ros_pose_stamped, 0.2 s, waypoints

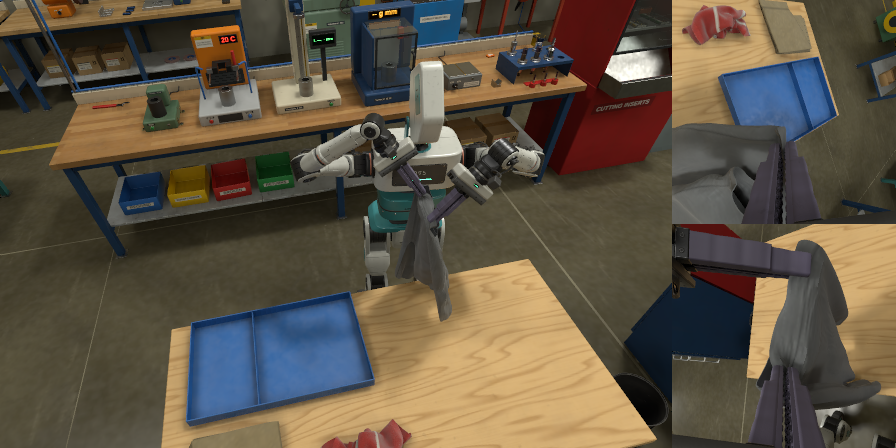R 400 -57 544, 23 57 -79, 6 -82 -57, 4. L 525 -43 543, 18 -67 -72, -6 -74 67, 4. Base. Camera 1370 -327 1386, -71 0 -70, 4 100 -4
right_pose: {position: {x: 0.3998, y: -0.0573, z: 0.5442}, orientation: {x: -0.946, y: 0.004, z: -0.120, w: 0.302}}
right_gripper: {position: 0.0037}
left_pose: {position: {x: 0.5252, y: -0.0431, z: 0.5429}, orientation: {x: 0.928, y: 0.002, z: 0.095, w: 0.361}}
left_gripper: {position: 0.0045}
base: {forward: 0.0000, left: 0.0000, turn_left: 0.000}

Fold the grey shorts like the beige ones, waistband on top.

right_pose: {position: {x: 0.3988, y: -0.0580, z: 0.5448}, orientation: {x: -0.946, y: 0.005, z: -0.118, w: 0.302}}
right_gripper: {position: 0.0000}
left_pose: {position: {x: 0.5247, y: -0.0437, z: 0.5434}, orientation: {x: 0.927, y: 0.000, z: 0.096, w: 0.362}}
left_gripper: {position: 0.0032}
base: {forward: -0.0008, left: 0.0000, turn_left: -0.078}
